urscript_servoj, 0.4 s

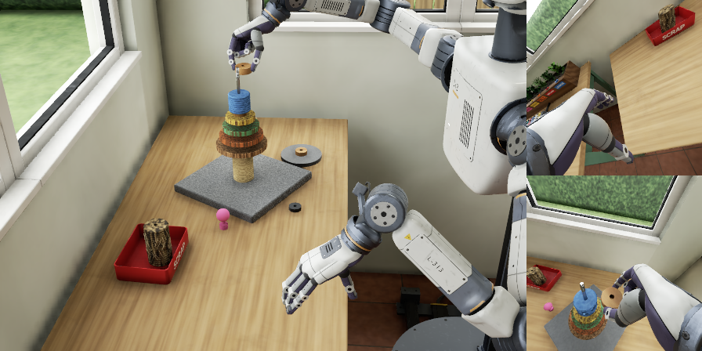R joints 101 80 -84 100 87 -63 52, 573 -412 333, 17 43 -88, 93 -37 0, 21, tips 15 22 124, 16 72 125, 6 45 63, -10 43 56, -22 42 51. L joints 19 46 -3 126 42 -96 27, 492 320 161, 0 0 -100, -100 0 0, 96, tips 15 12 123, 21 -106 124, 4 -106 125, -13 -107 122, -28 -104 102. Torso joints 606. Base. Camera 658 1204 958, -7 -86 -51, -99 10 -3
servoj([1.7707, 1.4043, -1.4620, 1.7412, 1.5203, -1.0911, 0.9067]) # right
rq_move(199) # right
set_thumb([0.015, 0.022, 0.124]) # right
set_index([0.016, 0.072, 0.125]) # right
set_middle([0.006, 0.045, 0.063]) # right
set_ring([-0.010, 0.043, 0.056]) # right
set_little([-0.022, 0.042, 0.051]) # right
servoj([0.3268, 0.7975, -0.0552, 2.1933, 0.7261, -1.6732, 0.4668]) # left
rq_move(0) # left
set_thumb([0.015, 0.012, 0.123]) # left
set_index([0.021, -0.106, 0.124]) # left
set_middle([0.004, -0.106, 0.125]) # left
set_ring([-0.013, -0.107, 0.122]) # left
set_little([-0.028, -0.104, 0.102]) # left
set_torso([0.606])
set_base([0.000, 0.000, 0.0000])

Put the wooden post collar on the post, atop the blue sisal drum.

servoj([1.8137, 1.2569, -1.3918, 1.6570, 1.6041, -1.1900, 0.8385]) # right
rq_move(239) # right
set_thumb([0.017, 0.047, 0.117]) # right
set_index([0.018, 0.049, 0.119]) # right
set_middle([0.006, 0.044, 0.063]) # right
set_little([-0.021, 0.041, 0.051]) # right
servoj([0.3266, 0.7974, -0.0547, 2.1941, 0.7265, -1.6735, 0.4673]) # left
